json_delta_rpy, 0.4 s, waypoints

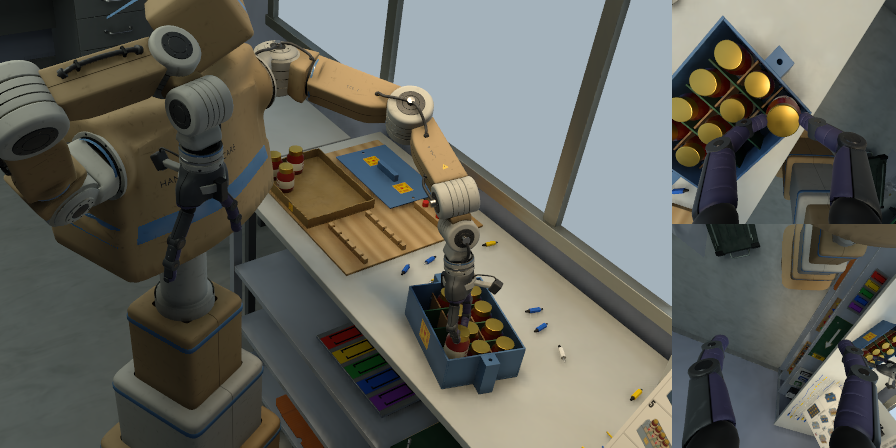R 267 -222 510, 0 0 -100, 0 100 0, 126, tips 0 -74 146, 0 74 147. L 540 238 137, 22 -3 -98, 12 -99 6, 34, tips 0 24 145, 0 -26 146. Base. Camera 868 -888 1222, -40 70 -59, 84 54 7

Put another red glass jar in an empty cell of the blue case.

{"right": {"position": {"x": -0.1, "y": -0.4, "z": -0.1}, "rotation": {"roll": 0.0, "pitch": -0.1, "yaw": 0.0}}, "left": {"position": {"x": -0.4, "y": -0.9, "z": -49.2}, "rotation": {"roll": 0.0, "pitch": -0.3, "yaw": -0.1}, "grip": 0.15, "thumb": {"thumb_x": 0.0, "thumb_y": -16.6, "thumb_z": -5.8}, "index": {"index_x": 0.0, "index_y": 24.6, "index_z": -8.9}}, "base": {"forward": -0.5, "left": 0.2, "turn_left": 0.0}}
